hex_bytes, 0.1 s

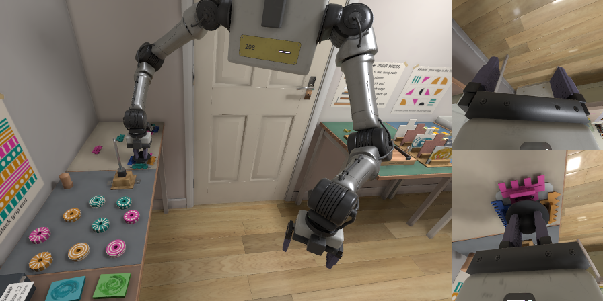R -332 603 822, 0 100 0, 99 0 10, 26. L 240 494 319, 0 100 0, 93 0 -37, 94. Base. Camera 645, 4 56 83, 100 -8 0

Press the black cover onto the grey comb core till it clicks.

801802820800800800FF7800800800800800800000800800800
